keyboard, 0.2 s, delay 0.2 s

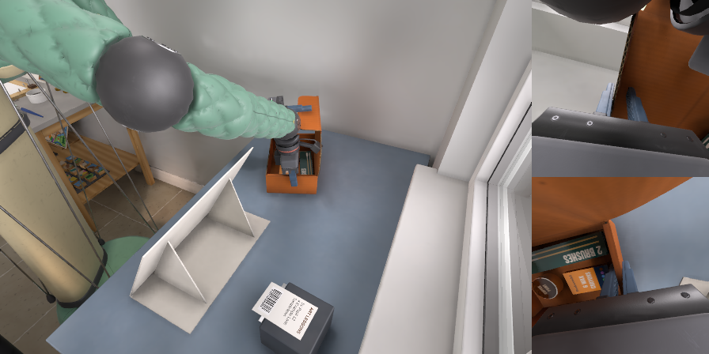R 66 646 750, 15 99 -1, -9 0 -100, 9. L 114 473 867, 99 -11 -8, 11 99 -1, 23. Base. Camera 700, -2 64 77, 100 4 0

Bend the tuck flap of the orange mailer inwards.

R> z31 L> a12 r10 w2 j7 z12
